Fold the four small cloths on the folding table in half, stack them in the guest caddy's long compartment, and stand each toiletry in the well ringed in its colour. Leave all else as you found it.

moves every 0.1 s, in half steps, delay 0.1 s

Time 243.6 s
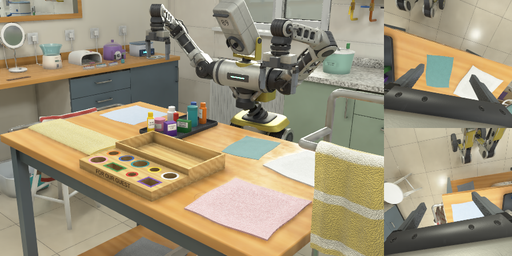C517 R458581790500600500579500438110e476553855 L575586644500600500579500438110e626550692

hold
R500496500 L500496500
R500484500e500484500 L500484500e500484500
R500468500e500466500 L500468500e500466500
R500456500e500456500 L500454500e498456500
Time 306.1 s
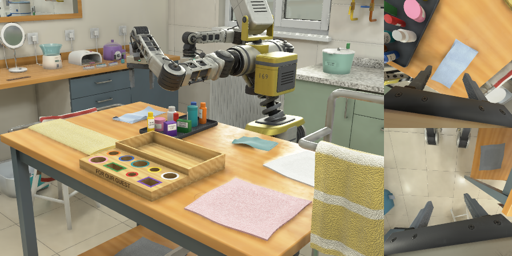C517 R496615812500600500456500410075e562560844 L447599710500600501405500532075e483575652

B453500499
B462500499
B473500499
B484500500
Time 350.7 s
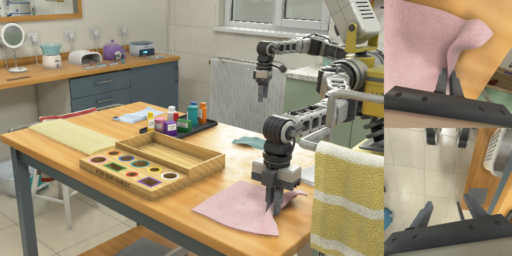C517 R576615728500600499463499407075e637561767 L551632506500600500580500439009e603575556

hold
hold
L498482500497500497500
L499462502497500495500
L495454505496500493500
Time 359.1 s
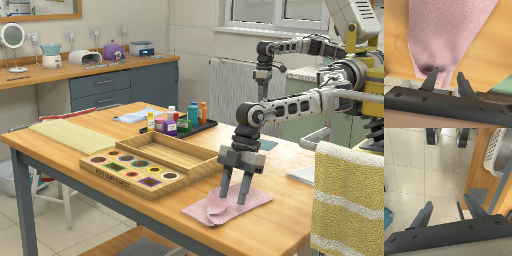C517 R576615728500600499463499407075e637561767 L525624506479594473572496431045e599568557

L505498486492532492500
L498498492492532492500
L493498498491532490500
L493498498491532490500
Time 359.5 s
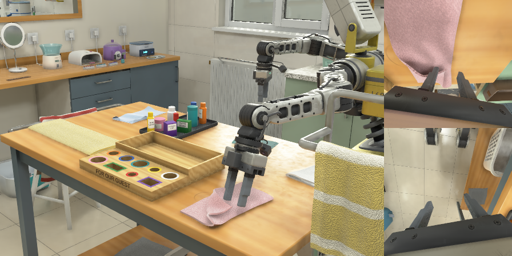C517 R576615728500600500463499407075e637561767 L526624504478593472552487416045e599569557

L493498496493532489500
L493498496494532491500
L491498498492532492500
L493496498491532490500
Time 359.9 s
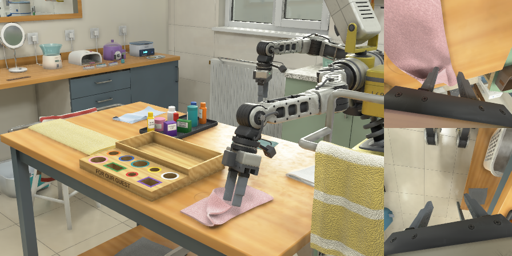C517 R576615728500600500463499407075e637561767 L524624503478594472532480407045e597569558

L493498498493532489500
L491500498494532491500
L491498498492532492500
L491498498492532492500
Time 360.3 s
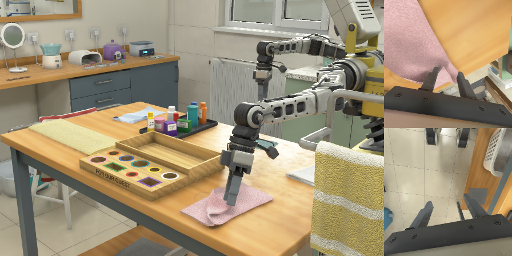C517 R576615728500600500463499407075e637561767 L523623502478594473506473404045e594569559

L491498498491532490500
L492498500493530489500
L492498500494530491500
L492500500492532492500
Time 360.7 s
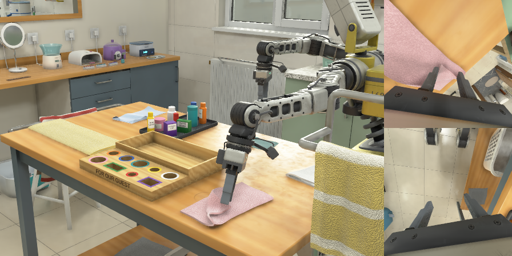C517 R576615728500600500463499407075e637561767 L521623502478594472478468408045e591570560

L492500500491532490500
L494500499491532490500
L492500502494532491500
L492500502494530491489
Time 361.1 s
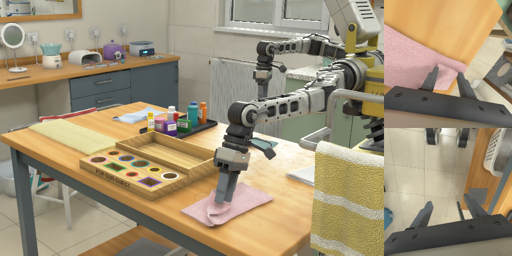C517 R576615728500600500463499407075e637561767 L519623502478593472453465419045e589570560

L499502504495518495500
L506504507496506499485
L508504508
L507506511500498502489
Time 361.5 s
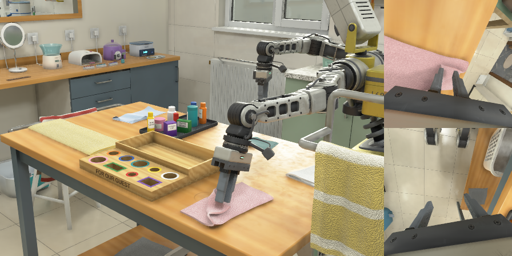C517 R576615728500600500463499407075e637561767 L519623503478593471443464426023e590570560

L506506509
L508504508500500500489
L506504509
L504504507
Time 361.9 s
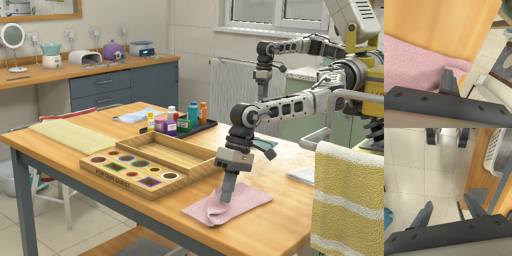C517 R576615728500600500463499407075e637561767 L520624505477593471444463426000e595569559

L503502503
hold
hold
hold
L508492498507486502500
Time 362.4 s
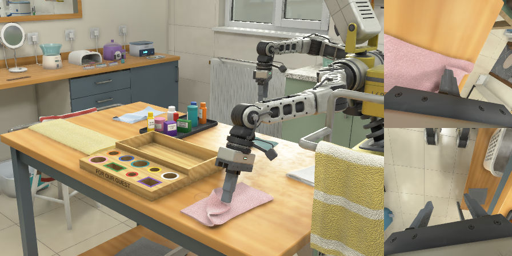C517 R576615728500600500463499407075e637561767 L521625506478593471444463426000e596569558

L517486496512472505500
L528494489512468505500
L533506484510470506500
L525518486510470506500
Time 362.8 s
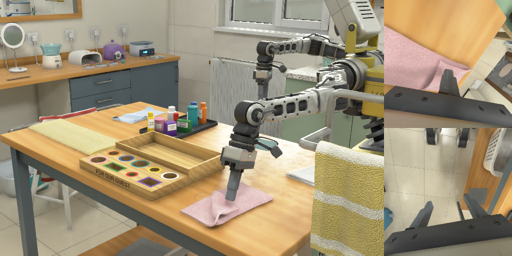C517 R576615728500600500463499407075e637561767 L524623506479594473455466417000e597569558

L511526495508472506500
L500524502505476505500
L496518501505482503500
L488510501503490503500
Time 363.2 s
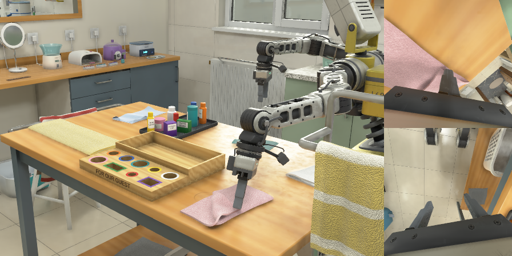C517 R576615728500600500463499407075e637561767 L528628503481595475478471407000e599570557

L483502504499496502500
L483498504497500503500
L483496504497502503500
L480494503497500503500
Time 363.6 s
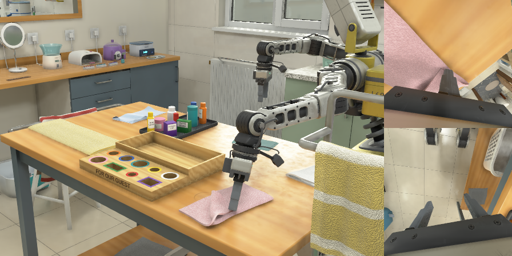C517 R576615728500600499463499407075e637561767 L525629504480594474483470406000e596571558

L478492503495500503500
L481490505495500503500
L481490505497500503500
L477490506497500503500
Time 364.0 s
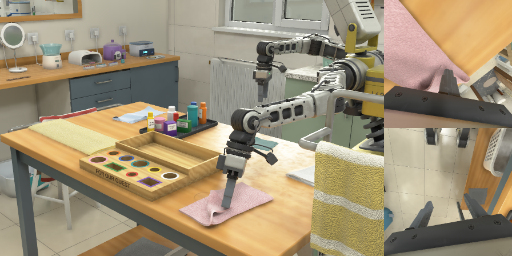C517 R576615728500600500463499407075e637561767 L521627505477593471484467407000e594571559

L474490504495500503500
L476490504495500503500
L474492504497500503500
L470496505495500505500
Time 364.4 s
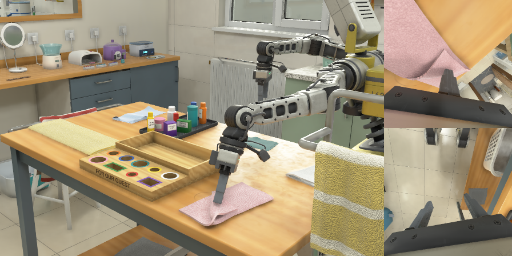C517 R576615728500600500463499407075e637561767 L515625506475591468485464408000e591570560

L470500505493500506500
L473502507493500504500
L471504507495500503500
L470504505495500503500
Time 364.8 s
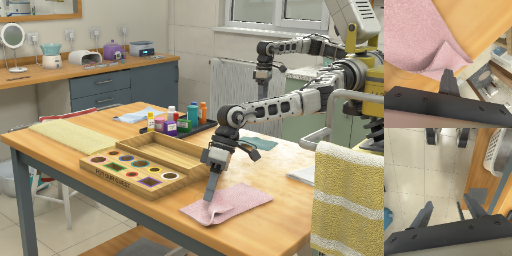C517 R576615728500600500463499407075e637561767 L509625507472589464486459410000e588570561

L472504505497500503500
L484502504499500502500
hold
hold
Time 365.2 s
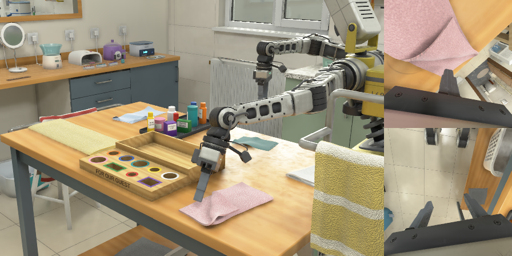C517 R576615728500600500463499407075e637561767 L503625508470587462487457411000e584571563

L513480509502512493500
L528458520507526486515
L542452527510530483500
L547458534510528481524
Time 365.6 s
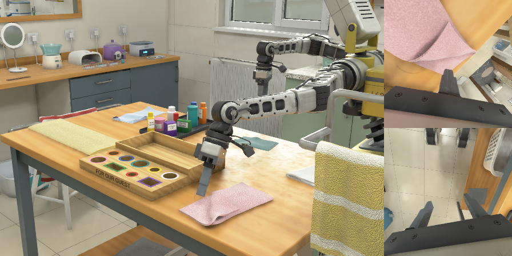C517 R576615728500600500463499407075e637561767 L506621511471590467476459412009e587570562

L557470538510528481500
L566480542510528483518
L572492542510528483500
L571504545510528483519
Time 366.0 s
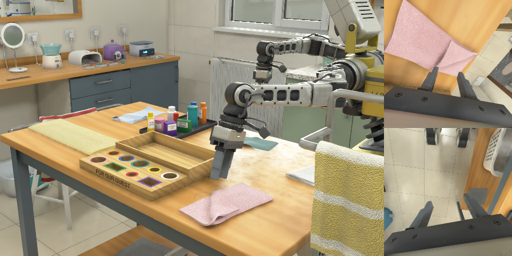C517 R576615728500600500463499407075e637561767 L519613519478595479453471417051e598566558

L564518544510530481500
L557530542512530481507
L543542535512528483500
L529548528510526483500
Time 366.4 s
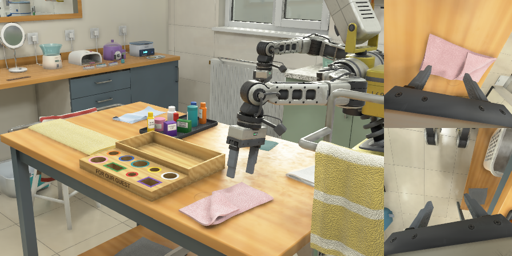C517 R576615728500600499463499407075e637561767 L533616528488599490432484428077e609566556

L514532515505516488500
L503510505
hold
hold
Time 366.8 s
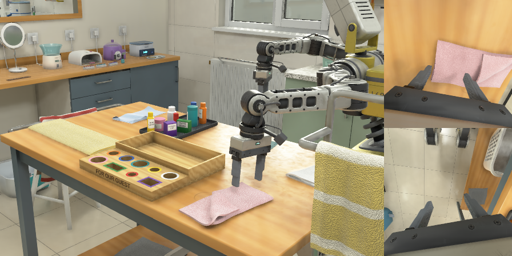C517 R576615728500600500463499407075e637561767 L537623532495600495423493437077e609567556

hold
L502518501
L503536503
L502536501
L500526502
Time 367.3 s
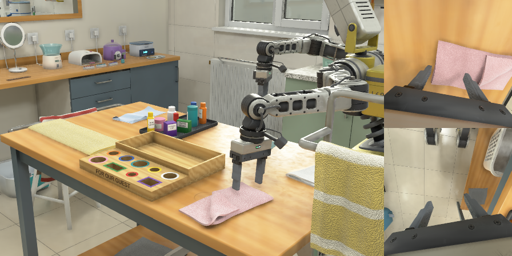C517 R576615728500600500463499407075e637561767 L538627532495600495423493437077e609568555

L500518500
L500512500
L500508500
L500506500
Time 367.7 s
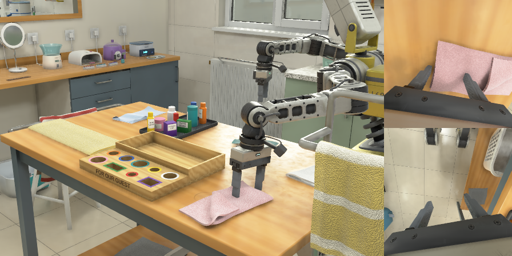C517 R576615728500600499463499407075e637561767 L538631532495600495423493437077e609569555

L500506500500500500500
hold
hold
L498504499500500500494
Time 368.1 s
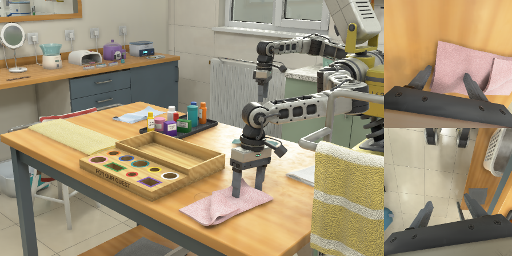C517 R576615728500600499463499407075e637561767 L538632532494600495423492437077e610569555

L497504495500500500488
L497504495
L495504495500500500492
L495506495
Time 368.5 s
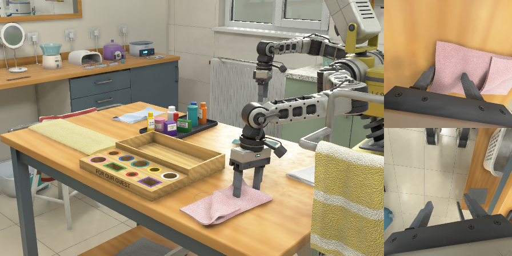C517 R576615728500600499463499407075e637561767 L537632532493600494423491437065e609569555

L495504495500500500495
L494504493498500500500
L495506495498500500494
L495506495
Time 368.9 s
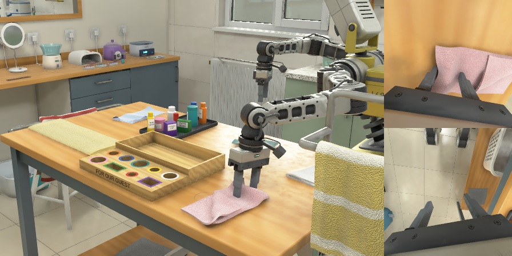C517 R576615728500600499463499407075e637561767 L536632531492599493423490437052e609570555

L495504495500500500494
L495506495499500502500
L495506495499500502494
L494504493499500502500
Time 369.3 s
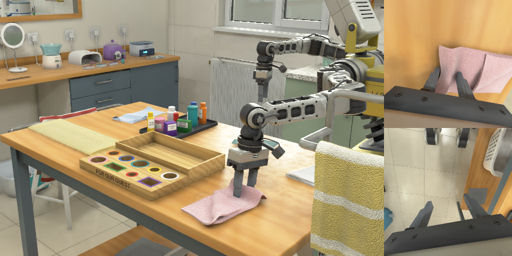C517 R576615728500600499463499407075e637561767 L535632530490599492423488437040e608570555

L495504495497500503494
L495506495497500503500
L495506495497500503493
L492504494495500505500
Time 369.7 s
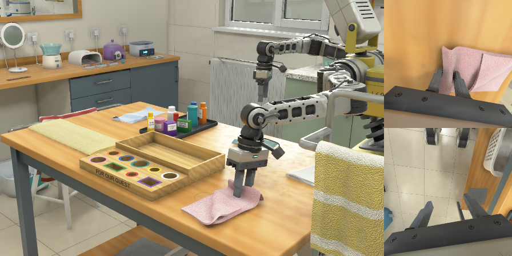C517 R576615728500600499463499407075e637561767 L534632529488599490423484438028e609570555

L495504495495500505490
L494504493499500502490
L492504494500500500492
L495504495500500500492
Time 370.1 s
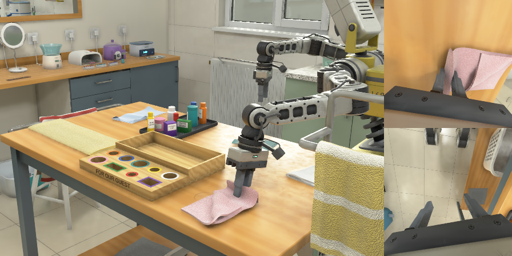C517 R576615728500600499463499407075e637561767 L533631528484598487424480438016e610570555

L497504497500500500493
L500504498500500500493
L500504498500500498493
hold
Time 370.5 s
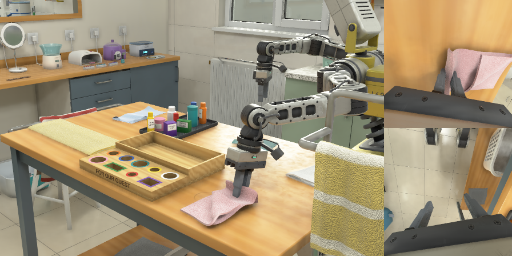C517 R576615728500600499463499407075e637561767 L532631527484598487424479438013e609570555

hold
L499488496501500498500
L497470495
L495458495501500498500
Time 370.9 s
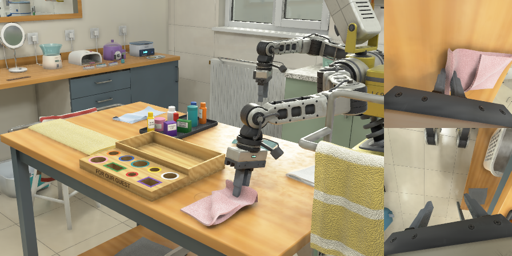C517 R576615728500600499463499407075e637561767 L532630527485598487424480438012e608570555

L497452495501500498500
L500450498503500495500
L502448501
L506448507501500498500
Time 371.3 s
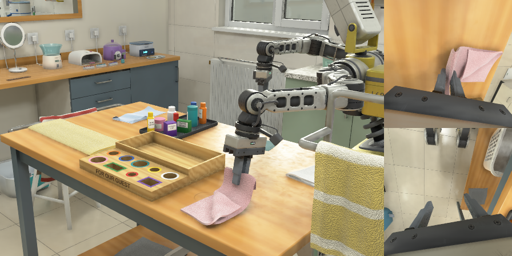C517 R576615728500600500463499407075e637561767 L531621526487598488424482438012e606566556

L510446508501500498500
L511448510501500496500
L510452514
L510454516501498498500
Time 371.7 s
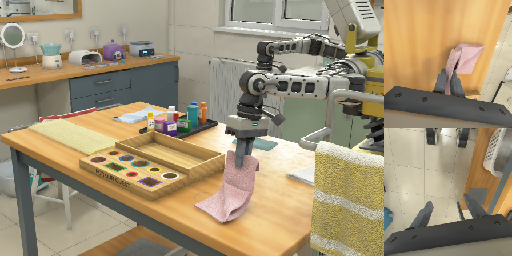C517 R576615728500600500463499407075e637561767 L533609527489599489423484438012e607562556

L512454514503498497500
L513458511503500495500
L511464512
L506480507
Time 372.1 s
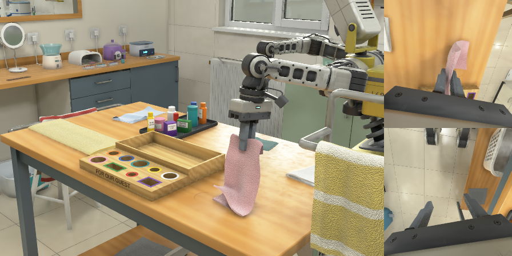C517 R576615728500600500463499407075e637561767 L535598531492599490423487437012e607559557

L502494501
hold
hold
hold
R500494500 L500496500
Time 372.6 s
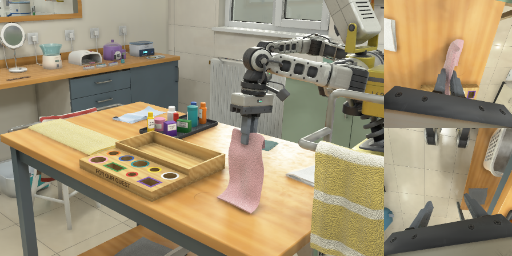C517 R576615728500600500463499407075e637561767 L536595532492599490423488437012e608558557

R500482500e500482500 L500482500e498480500
R500466500e500466500 L500466502e498464500
R500454500e500458500 L500454500e496458501
R500454500e500458500 L500452500e496458501
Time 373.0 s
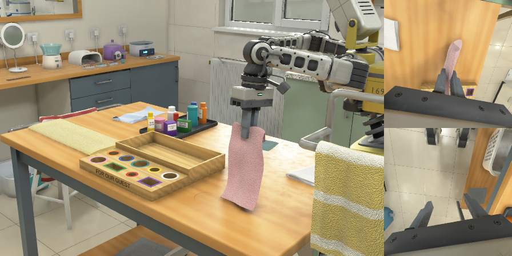C517 R576609728500600500463499407075e637557767 L536590532492599490423488437012e608554557

R500458500e500458500 L500460500e498460500
R500464500e500462500 L500464500e498462500
R500466500e500466500 L500464500e498464500
R500466500e500466500 L500466500e498466500
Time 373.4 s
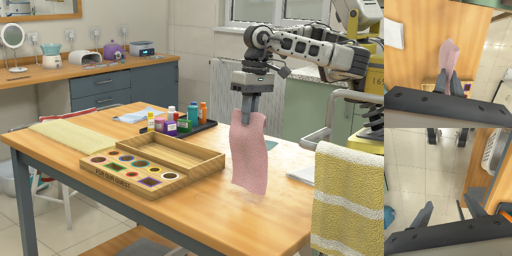C517 R576601728500600500463500407075e637548767 L536581532492599490423488437012e607545557

R500466500e500468500 L500468502e500468500
R500468500e500468500 L500468500e500468500
R500468500e500468500 L500468500e500466500
R500474500e498470500 L500474500e500470498
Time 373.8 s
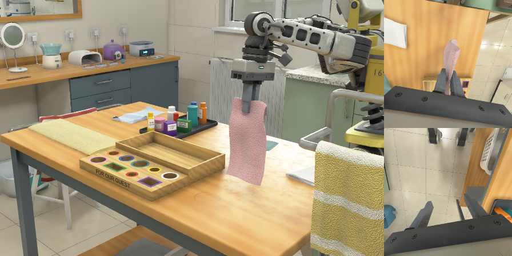C517 R576592728500600500463499407075e637540767 L536573532492599490423488437012e607537558

Re498480500 Le501478498
hold
L500500500
R500498500
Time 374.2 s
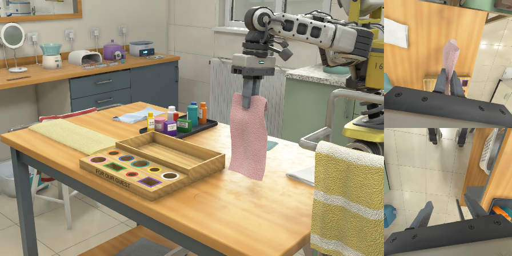C517 R576590728500600499463499407075e637536767 L536571532492599490423488437012e608532557

hold
hold
hold
hold
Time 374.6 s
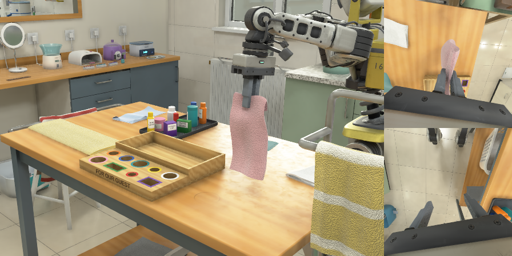C517 R576590728500600499463499407075e637536767 L536570532492599490423488437012e608533557

hold
hold
hold
hold
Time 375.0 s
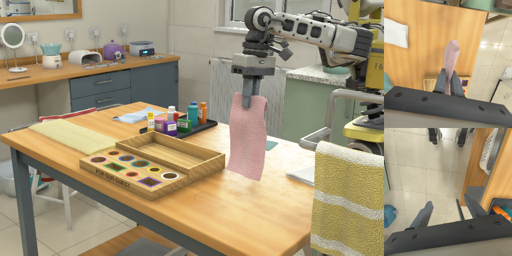C517 R576590728500600500463499407075e637536767 L536570532492599490423488437012e608532557

hold
hold
hold
hold
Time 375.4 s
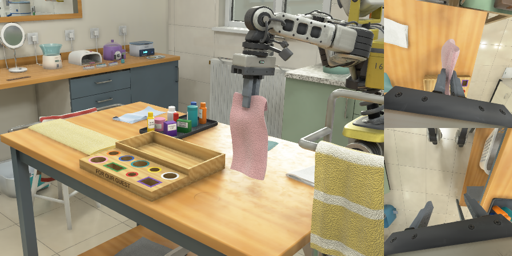C517 R576590728500600500463499407075e637536767 L536570532492599490423488437012e608532557

hold
hold
hold
hold
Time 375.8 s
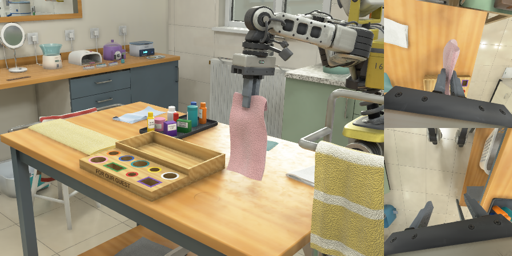C517 R576590728500600500463499407075e637536767 L536570532492599490423488437012e608532557

hold
hold
hold
hold
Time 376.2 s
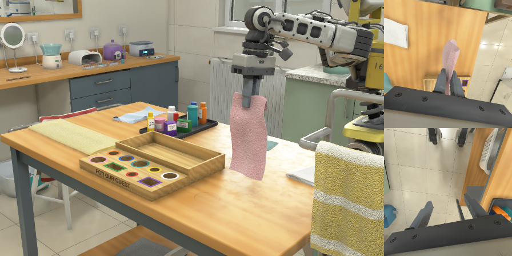C517 R576590728500600500463499407075e637536767 L536570532492599490423488437012e608532557

hold
hold
hold
hold
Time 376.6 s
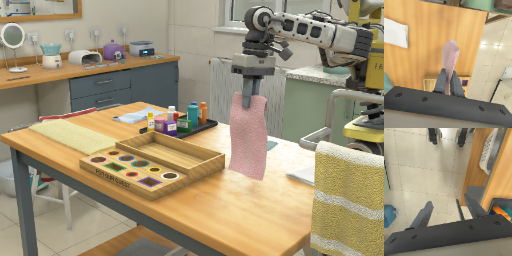C517 R576590728500600500463499407075e637536767 L536570532492599490423488437012e608532557

hold
hold
hold
hold
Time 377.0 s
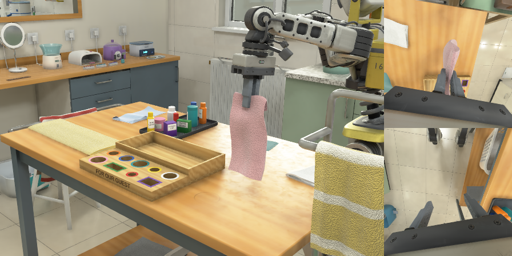C517 R576590728500600500463499407075e637536767 L536570532492599490423488437012e608532557

hold
hold
hold
B501500500
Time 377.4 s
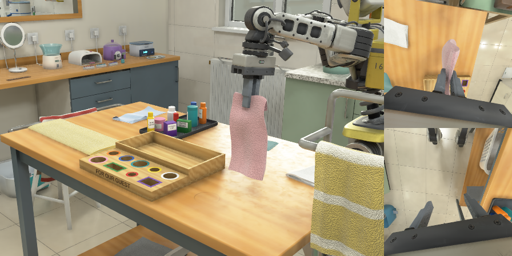C517 R576590728500600500463499407075e637536767 L536570532492599490423488437012e608532557

B509500499
B521500497
L497500503500500498500 B534500496
B545500495
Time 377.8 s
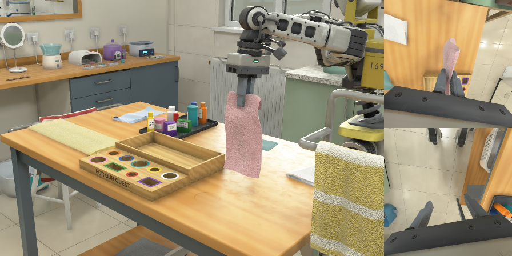C517 R572590732499600500462500407075e634536770 L531570536492599491423488438012e604533560

L499500502 B553500494
B558499493
B561499492
B561500492
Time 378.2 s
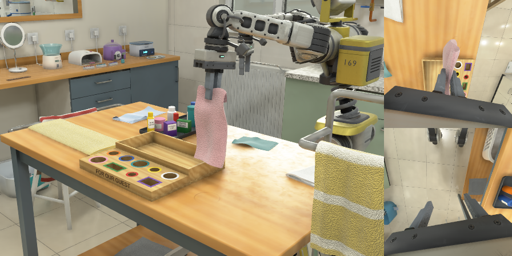C517 R557590747500600500461500408075e619536785 L513570552492599491422488439012e585532576

B557500493
B551500494
B543500495
B532500496
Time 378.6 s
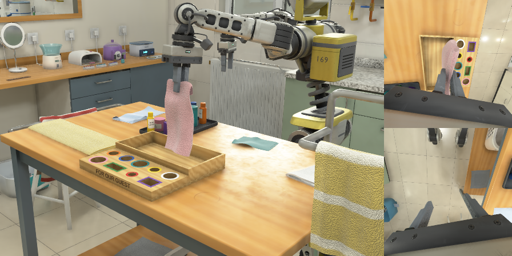C517 R537590768500600499458499409075e602536803 L488570574492599491420488441012e563532594

B520499497
B508499499
hold
hold
